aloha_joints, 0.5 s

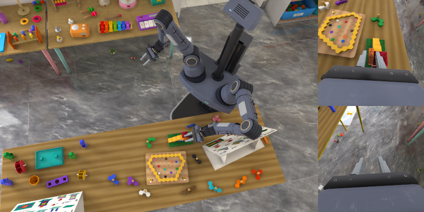R joints 52 21 -41 137 110 57 14, 216 -505 945, 66 -30 -68, -42 -91 0, 42. L joints 24 58 14 124 -25 -32 136, 456 98 852, 55 -50 -67, -67 -74 0, 26. Torso joints 586. Base. Camera 1012 249 2579, -33 -24 -91, -64 77 2
[0.421, 1.009, 0.240, 2.170, -0.433, -0.560, 2.382, 0.24, 0.912, 0.368, -0.711, 2.395, 1.927, 0.986, 0.242, 0.39, 0.586, 0.000, 0.000, 0.000]

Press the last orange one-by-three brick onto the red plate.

[0.414, 0.906, 0.279, 2.216, -0.399, -0.506, 2.401, 0.24, 0.913, 0.369, -0.711, 2.395, 1.928, 0.987, 0.242, 0.39, 0.586, 0.000, 0.000, 0.000]
